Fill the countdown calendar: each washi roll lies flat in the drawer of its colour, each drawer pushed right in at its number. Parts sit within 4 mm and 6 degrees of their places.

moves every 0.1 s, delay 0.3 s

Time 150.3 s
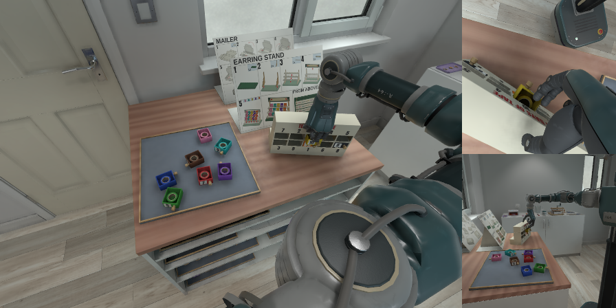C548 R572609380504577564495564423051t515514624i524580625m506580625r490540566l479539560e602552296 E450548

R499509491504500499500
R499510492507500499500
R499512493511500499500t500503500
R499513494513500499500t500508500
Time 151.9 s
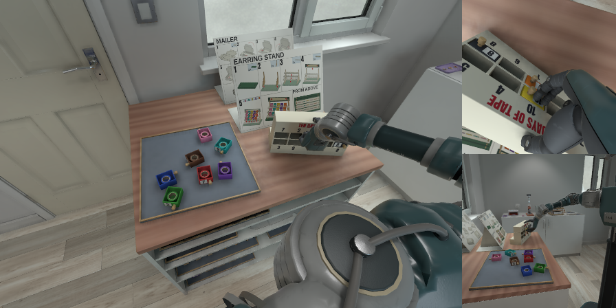C548 R572615382506528596499596472053t515513625i524580625m506581625r490540566l479539560e609556279 E450548

R500502503t501515498i500503500m500501501
R500500502t501513498i500505500m500503501
R500498500500500500500e500503498
R500495498498500500500t501511498i500502500m500503501
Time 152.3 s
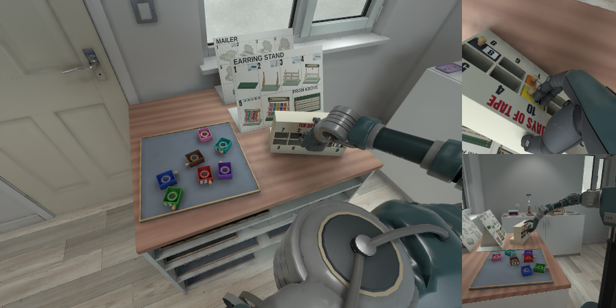C548 R572615382506527596499596473053t515512625i524580625m506581625r490540566l479539560e609557278 E450548

R499492495496500500500
R499491493491500500500t501506499i500499500
R499490492486500500500t500503500
R498489494483500501500t500498501m500500499
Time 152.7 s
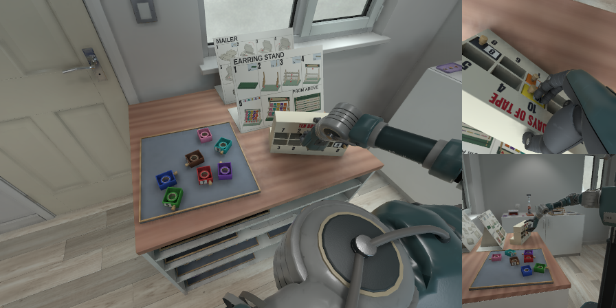C548 R572614381506529595498596471052t515518624i524584625m506584626r490540566l479539560e609557276 E450548

R498489495483501501500t499491501
R498490496483500501500t499490501
R498491496484500501500t500492500
R498493496488500501500
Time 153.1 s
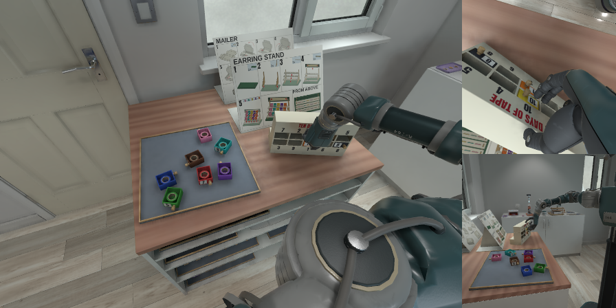C548 R572611378506548587497588452049t515520624i524584625m506584625r490540566l479539560e608551279 E450548

R498495497493500500500t500498500
R499497498496500500500
hold
hold
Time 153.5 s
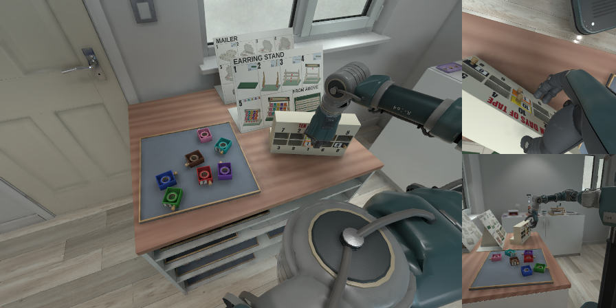C548 R572608375505565576496576435059t515511624i524584625m506584625r490540566l479539560e607548285 E450548

hold
Rt500497501i499504501m499495499
Rt500491501i497511501m499479490
Rt500484500i494517500m499466472
Rt501482498i494516498m500468458
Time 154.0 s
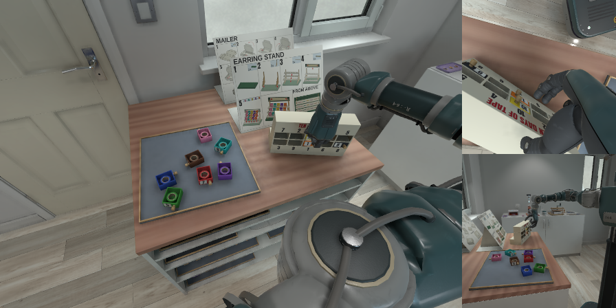C548 R572608375505567574496575433059t515510624i524584625m506584625r490540566l479539560e606548287 E450548

Rt500487498i494510497m501482467
Ri497504498m501494483
Rm500498493
Rm500500495
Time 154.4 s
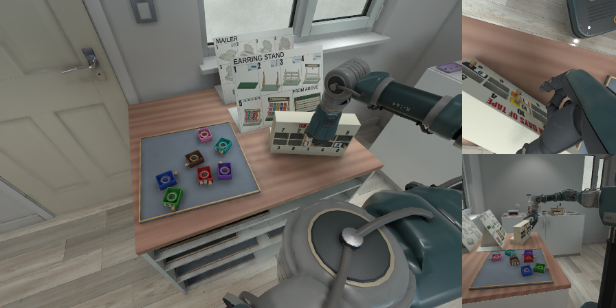C548 R572608375505567574496575434068t515491624i517603625m506546588r490540566l479539560e606548287 E450548

Rm500501496
R499500499500499499500t500509502i500496501e500504501
R500501498499497498500t500515502i500490501
R501501497497494497500t500515501i500490500
